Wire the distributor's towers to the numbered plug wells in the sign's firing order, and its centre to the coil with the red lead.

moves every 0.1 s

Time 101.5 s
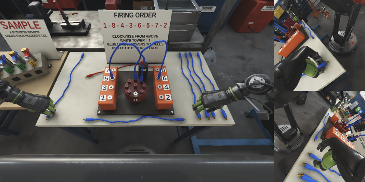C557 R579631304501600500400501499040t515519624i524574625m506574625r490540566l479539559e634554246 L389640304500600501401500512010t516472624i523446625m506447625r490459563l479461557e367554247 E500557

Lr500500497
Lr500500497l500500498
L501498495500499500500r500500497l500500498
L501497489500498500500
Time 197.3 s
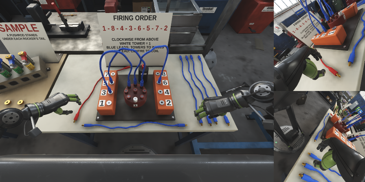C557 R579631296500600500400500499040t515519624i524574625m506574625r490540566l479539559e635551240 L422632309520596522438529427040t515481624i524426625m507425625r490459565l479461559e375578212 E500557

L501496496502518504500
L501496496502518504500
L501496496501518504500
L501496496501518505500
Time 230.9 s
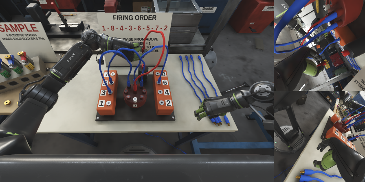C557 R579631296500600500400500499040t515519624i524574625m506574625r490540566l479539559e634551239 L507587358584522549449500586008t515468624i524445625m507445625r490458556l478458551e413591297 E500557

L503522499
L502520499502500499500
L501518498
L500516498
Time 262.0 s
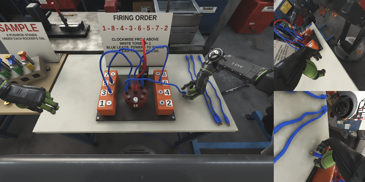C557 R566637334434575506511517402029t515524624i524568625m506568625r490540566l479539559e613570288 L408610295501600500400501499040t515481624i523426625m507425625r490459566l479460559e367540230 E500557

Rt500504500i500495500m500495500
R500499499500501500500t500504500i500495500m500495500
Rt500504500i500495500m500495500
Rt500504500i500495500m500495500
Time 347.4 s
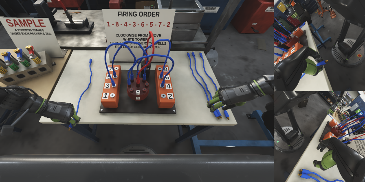C557 R588615300500600500400500498040t515519624i524575626m506575625r490540566l479539560e635546237 L426630290501600496400501501007t513464624i524443625m507441625r490460558l478460553e380517267 E500557

L520477506510506495500m498524486
L517483504513508493500r500499499l500499499
L516486503515508493500
L516487503515507493500
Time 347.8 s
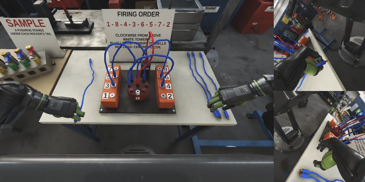C557 R588615300500600500400500498040t515519624i524575626m506575625r490540566l479539560e634546237 L434622293510599513401508513008t513465624i524443625m506441625r490459557l478459551e377516259 E500557

L516488503515507493500r500498499
L517488503515507492500
L517489503515507492500
L517490503515506493500
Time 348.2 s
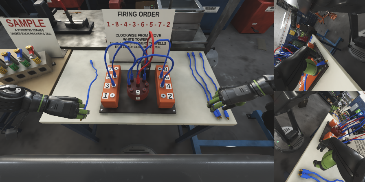C557 R588615300500600500400500498040t515519624i524575626m506575625r490540566l479539560e634546237 L442617296523591533404515525008t513465624i524443625m506441625r490457556l478459551e372523251 E500557

L517491502515506493500
L517491502515506492500
L518492503515505492500
L519492503516504492500
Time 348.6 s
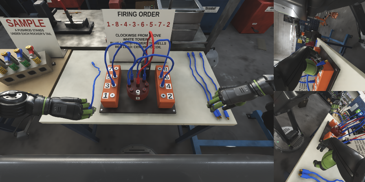C557 R588615300500600500400500498040t515519624i524575626m506575625r490540566l479539560e634546237 L450613298535580548408518536008t513465624i524443625m506441625r490457556l478459551e368534244 E500557

L519492503516504492500
L520492503515504492500
L520493503515503493500
L520493504516502492500
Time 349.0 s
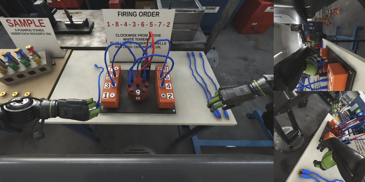C557 R588615300500600500400500498040t515519624i524575626m506575625r490540566l479539560e634546237 L460609300547560565413518546008t513465624i524443625m506441625r490457556l478459551e366546241 E500557

L522492504516502492500
L524492504516502492500
L524492505516501492500
L525492506516499492500t510455472
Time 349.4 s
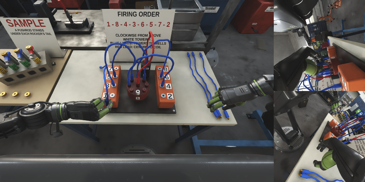C557 R588615300500600500400500498040t515519624i524575626m506575625r490540566l479539560e634546237 L471605303555537575417517553008t513465624i524443625m506441625r490457556l478459551e367562241 E500557

L528492507516498492500
L530492508515497492500
L532491511515495493500
L534489513513492494500
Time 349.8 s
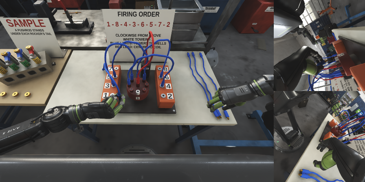C557 R588615300500600500400500498040t515519624i524575626m506575625r490540566l479539560e634546237 L484600307553512584416514552008t514465624i524442626m505442625r490457556l478459551e374585242 E500557

L535488514511489495500
L535488516509487497500
L533488518506485499500
L530489519502484501500
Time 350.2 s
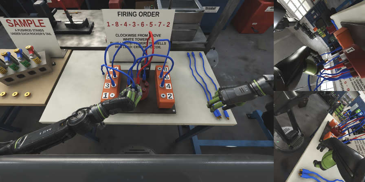C557 R587615300500600500400500498040t515519624i524575626m506575625r490540566l479539560e634546237 L499595315536497593408512536008t515465624i524442626m505442625r490457556l478459551e390605251 E500557

L527491519499483503500
L522493519497483504500
L518495518495484504500
L514497517494486505500
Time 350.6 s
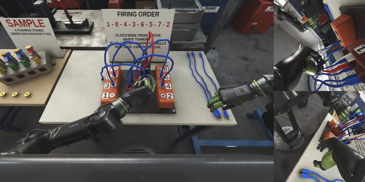C557 R587615300500600500400500498040t515519624i524575626m506575625r490540566l479539560e634546237 L508592324511501599401508511008t515465624i524442626m505442625r490457556l478459551e410616264 E500557

L510499515493487505500i494526486
L506501511494489505500
L503503508494491504500
L500503505496494502500
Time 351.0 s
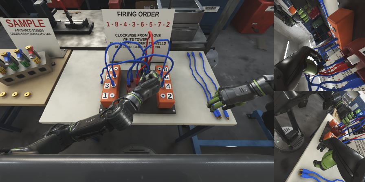C557 R587615300500600500400500498040t515519624i524575626m506575625r490540566l479539560e634546237 L511593330494511599400501494008t515465624i525442626m505442625r490457556l478459551e424620270 E500557

L499501502498497501500
hold
hold
hold
hold
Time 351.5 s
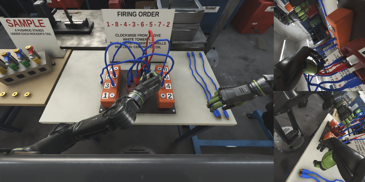C557 R587615300500600500400500498040t515519624i524575626m506575625r490540566l479539560e634546237 L511593330491513599400500491008t515465624i525442626m505442625r490457556l478459551e426620270 E500557

L500509501502500501500
L501520503504500502500
L501523503504500502500
L500518501
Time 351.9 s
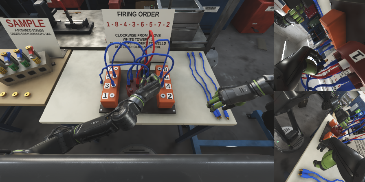C557 R587615300500600500400500498040t515519624i524575626m506575625r490540566l479539560e634546237 L512600332491509599400498491008t515465624i525442626m505442625r490457556l478459551e424621266 E500557

L500510500t507455472i494527486
hold
hold
hold
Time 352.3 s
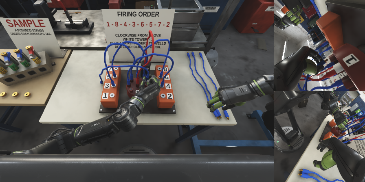C557 R587615300500600500400500498040t515519624i524575626m506575625r490540566l479539560e634546237 L512603332491508599400498491008t515465624i523442626m505442625r490457556l478459551e424622265 E500557

hold
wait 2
L498498499
hold
Lt506455473m499522487
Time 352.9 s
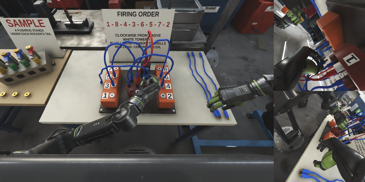C557 R587615300500600500400500498040t515519624i524575626m506575625r490540566l479539560e634546237 L512603332491508599400498491008t515465624i523442626m505443625r490457556l478459551e424622265 E500557

hold
hold
L498501500499500500500
L497503500
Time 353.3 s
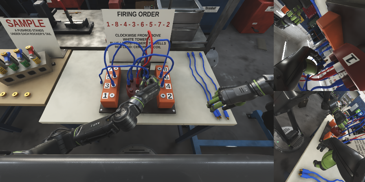C557 R587615300500600500400500498040t515519624i524575626m506575625r490540566l479539560e634546237 L512603332491509599400498491008t515465624i523442626m507442625r490457556l478459551e424622265 E500557

L498506499499500500500
L499507499
L499506499
L498506499
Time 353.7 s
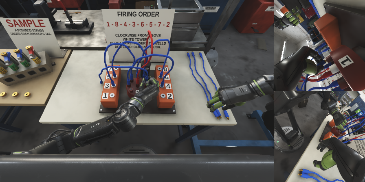C557 R587615300500600500400500498040t515519624i524575626m506575625r490540566l479539560e634546237 L512606332491510599400498491008t515465624i523442626m507442625r490457556l478459551e423622263 E500557

L497507499
L497509499
hold
L496507500
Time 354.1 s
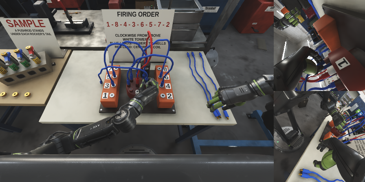C557 R587615301500600500400500498040t515519624i524575626m506575625r490540566l479539560e634546237 L511607332492508599400499492008t514465624i523442626m507442625r490457556l478459551e422622262 E500557

hold
hold
hold
L499500500
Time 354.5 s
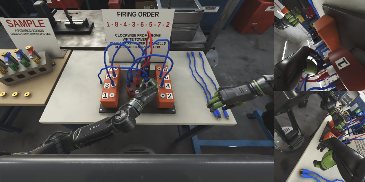C557 R587615300500600500400500498040t515519624i524575626m506575625r490540566l479539560e634546237 L511608332492508599400499492008t514465624i523442626m507442625r490457556l478459551e422622262 E500557

L502495501
hold
hold
L500500499
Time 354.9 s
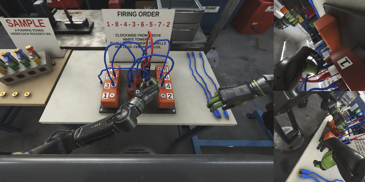C557 R587615300500600500400500498040t515519624i524575626m506575625r490540566l479539560e634546237 L512607332491510599400498491008t515465624i523442626m507442625r490457556l478459551e423622263 E500557

L499500499
L499500500
L498501502
L497500501
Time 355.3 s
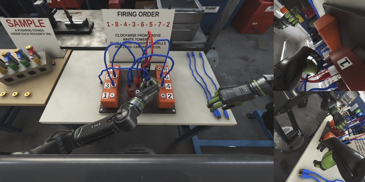C557 R587615300500600500400500498040t515519624i524575626m506575625r490540566l479539560e634546237 L512607333491509599400498491008t514465624i523442626m507442625r490457556l478459551e423622263 E500557

L496500499
L497501497
L498501497
L500501497
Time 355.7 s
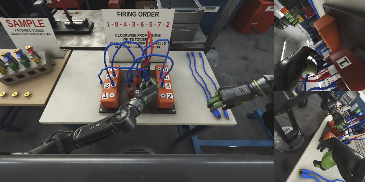C557 R587615300500600500400500498040t515519624i524575626m506575625r490540566l479539560e634546237 L511607332491509599400498491008t515465624i523442626m507442625r490457556l478459551e423622263 E500557

L501501497
L501501499
L501501501t506455473i496526487
L499502501e499498504
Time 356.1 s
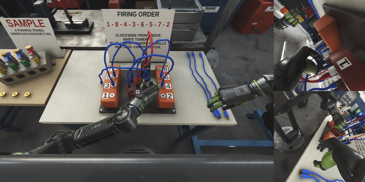C557 R587615300500600500400500498040t515519624i524575626m506575625r490540566l479539560e634546237 L512607332491509599400498491008t514465624i523442626m507442625r490457556l478459551e424622263 E500557

L497503501
L496505500
L496507499
hold
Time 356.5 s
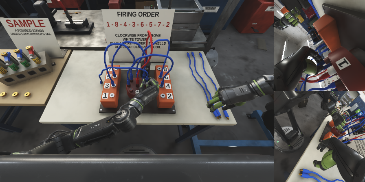C557 R587615300500600500400500498040t515519624i524575626m506575625r490540566l479539560e634546237 L512608332492509599400499492007t514465624i523442626m507442625r490457556l478459551e422622263 E500557

hold
hold
hold
hold
L496510500
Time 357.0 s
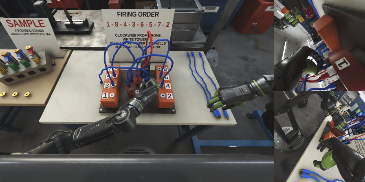C557 R587615300500600500400500498040t515519624i524575626m506575625r490540566l479539560e634546237 L511608332492508599400499492007t514465624i523442626m507442625r490457556l478459551e422622263 E500557

L495513500
L494514500
L493517501
L492520501t509455472m498522487
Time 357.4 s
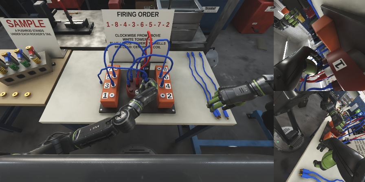C557 R587615301500600500400500498040t515519624i524575626m506575625r490540566l479539560e633546238 L511609332492507599400500492008t513464624i522441626m507442625r490457556l478459551e421622261 E500557

L491522502
L490522502
L490519502
L491517502495498503500
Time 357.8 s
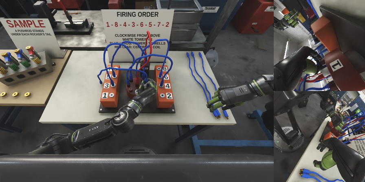C557 R587615301500600500400500498040t515519624i524575626m506575625r490540566l479539560e633546238 L510611333493506600400501493007t512461623i522439626m505439626r490457556l478459551e419622260 E500557

L493517502
L494517502
L495516502497499503500
L496511501
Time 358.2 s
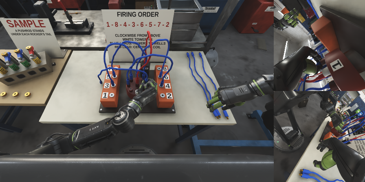C557 R587615301500600500400500498040t515519624i524575626m506575625r490540566l479539560e633546238 L510611333493507599400500493007t512461623i522439626m505439626r490457556l478459551e420622261 E500557

L497505501
L498499500
L500495500
L500495500
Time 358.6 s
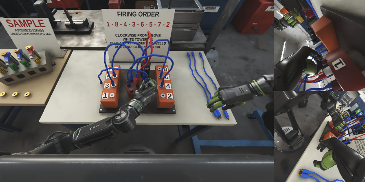C557 R587615300500600500400500498040t515519624i524575626m506575625r490540566l479539560e634546237 L511610332492510599400498492007t515462623i523439626m506440626r490457556l478459551e421622262 E500557

hold
hold
L499497499501500499500t502476490i498515495m499513494
L499498499t499500500i499500500m500501500
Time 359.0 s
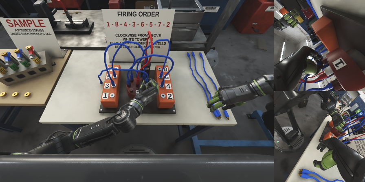C557 R587615300500600500400500498040t515519624i524575626m506575625r490540566l479539560e634546237 L511609332491510599400498492008t516462623i523439626m506440626r490457556l478459551e422622262 E500557

Lt500502500i500498500m500498500
L499498499t500503500i499496500m500496500
L499498497t500510500i500491499m500490499r500501502l500500501
L500497494500501500500t499522500i500483498m500481499r500503503l500501504
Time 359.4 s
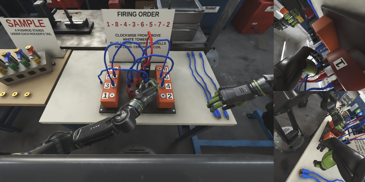C557 R587615300500600500400500498040t515519624i524575626m506575625r490540566l479539560e634546237 L511609331491509599400498491017t516467624i523435626m506435626r490457556l478459551e422622262 E500557

L499495488500505501500t499518500i500487499m500487499r500501505l500501503
L498491482501509501500t500511500r500501503l501502505
L496489478502514501500t500502500i500499500r499499505l501500503
L494488477502517501500r500501505l500500503
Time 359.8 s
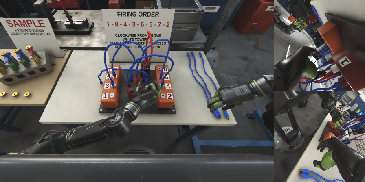C557 R587615300500600500400500498040t515519624i524575626m506575625r490540566l479539560e634546237 L511605325504508600400497505047t515484624i523422625m506422625r490459561l478460556e414619263 E500557

L491489479502518502500i501501500r500501505l500500502
L489490483502518502500
L487492487501518503500
L485494490501519503500l501500501
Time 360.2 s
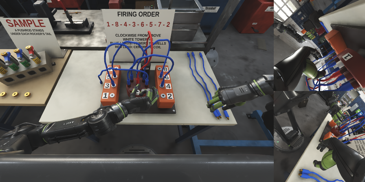C557 R587615300500600500400500498040t515519624i524575626m506575625r490540566l479539560e634546237 L509601317531506595405493531046t515484624i524423625m506422625r490460566l478460558e398606268 E500557

L481496494501519503500
L477497497501518503500
L473499500500518504500l500501501
L470501503499518505500
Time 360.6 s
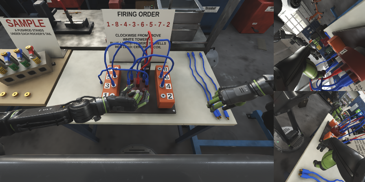C557 R587615300500600500400500498040t515519624i524575626m506575625r490540566l479539560e634546237 L500601314556508583418488556046t515484624i524423625m506422625r490460566l479460559e381584271 E500557

L464502507498516505500
L459505511498515505500e484450496
L456508513497515506500e489465492
L452512514496514507500e492474492
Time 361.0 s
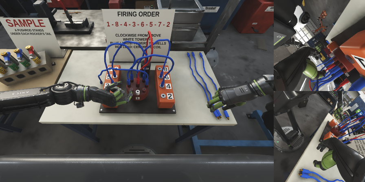C557 R587615300500600500400500498040t515519624i524575626m506575625r490540566l479539560e634546237 L484603318573515567435485574046t515484624i524423625m506422625r490460566l479461560e374561269 E500557

L450513516496512507500e494482493
L451514517497510507500e498489498
L451514518497509508500
L451515518497508508500
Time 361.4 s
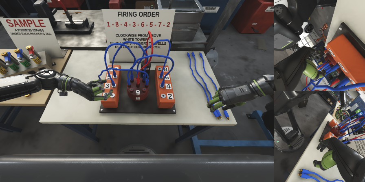C557 R588615300500600500400500498040t515519624i524575626m506575625r490540566l479539560e634546237 L463609324580526554449483584046t515484624i524423625m506422625r490460566l479461560e372556267 E500557

L452516518498508508500
L452516518498507508500
L453516519498507509500
L454517519499508510500
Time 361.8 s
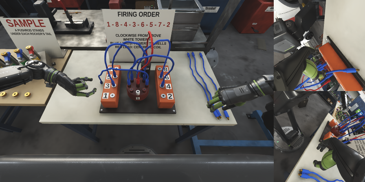C557 R588616300500600500400500498040t515519624i524575626m506575625r490540566l479539560e634546237 L442616332582537543461482590046t515484624i524423625m506422625r490460566l479461560e374556271 E500557

L458517518500507510500
L463518517500506509500e514501524
L473519515500505506500e515506522
L484518514e515509519
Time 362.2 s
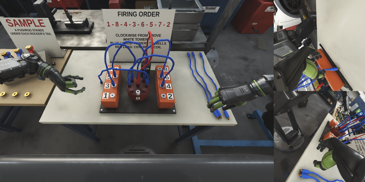C557 R588615300500600500400500498040t515519624i524575626m506575625r490540566l479539560e634545237 L426623339582546535472478593046t515484624i524423625m506422625r490460566l479461560e380557280 E500557

L492513508e510508512
hold
hold
hold
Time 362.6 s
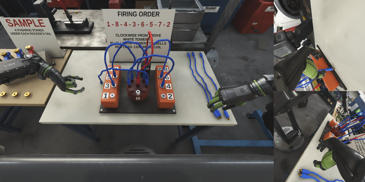C557 R588615300500600500400500498040t515519624i524575626m506575625r490540566l479539560e634545236 L424627341582546535473478594046t515484624i524423625m506422625r490460566l479461560e382559283 E500557

hold
hold
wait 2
L500500499
L501500499
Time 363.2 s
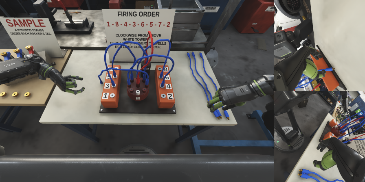C557 R588615300500600500400500498040t515519624i524575626m506575625r490540566l479539560e634545237 L424627341581547535473478594046t515484624i524423625m506422625r490460566l479461560e382560283 E500557

hold
hold
hold
L500494500503503500500
L501490502506507500500
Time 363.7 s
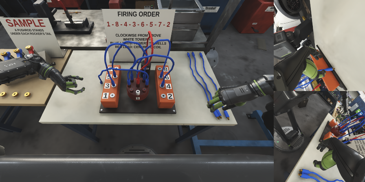C557 R588615300500600500400500498040t515519624i524575626m506575625r490540566l479539560e634545237 L424626341582546534474476594046t515484624i524423625m506422625r490460566l479461560e382559284 E500557

L510496509508509499500
L520505514509511499500
L524509514510512499500
L522509511509510499500
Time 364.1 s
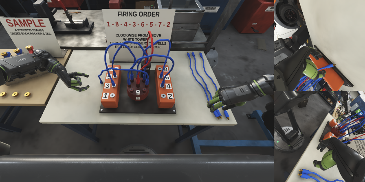C557 R588615300500600500400500498040t515519624i524575626m506575625r490540566l479539560e634545237 L431627346588541526489464593046t515484624i524423625m506422625r490460566l479461560e388561291 E500557

L519510507507508500500
L516509504506506500500
L510505502
L503501500501501500500
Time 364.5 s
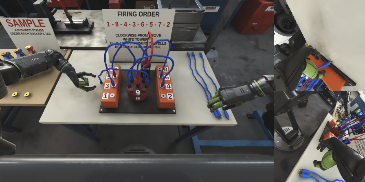C557 R587615300500600500400500498040t515519624i524575626m506575625r490540566l479539560e634545236 L438631348590538521497457590046t515484624i524423625m506422625r490460566l479461560e393564294 E500557

hold
hold
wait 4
L499498499
hold
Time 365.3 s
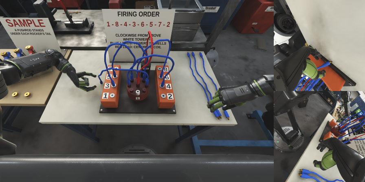C557 R588615300500600500400500498040t515519624i524575626m506575625r490540566l479539560e634545236 L438631348590538521498457590046t515484624i524423625m506422625r490460566l479461560e393564295 E500557

hold
hold
L508504500500500501500t500495500i500505500m500504500
L515508502
L516509502501499501500i500505500m500504500
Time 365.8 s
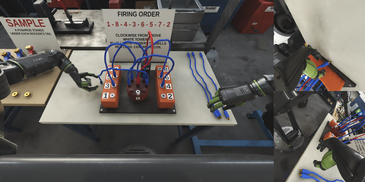C557 R588615300500600500400500498040t515519624i524575626m506575625r490540566l479539560e634545237 L442633349590539521498457590040t515481624i524426625m506425625r490460566l479461560e394565296 E500557

L513507501501499501500t500497500i500505500m500504500
L509504500t500497500i500505500m500504500
L505502500500500501500t500497500i500505500m500504500
L502501500t500497500i500505500m500504500
